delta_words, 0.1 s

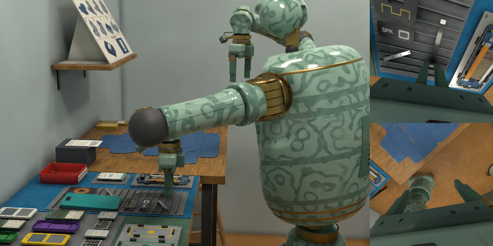R 204 255 1849, 0 100 0, 52 0 85, 110. L -43 528 1399, -1 100 1, 9 0 100, 16. Base. Camera 548, 0 23 97, 100 -1 0

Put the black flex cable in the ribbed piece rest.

R right 0 L right 1 up 5 tipaway 0 close 1 B500500500
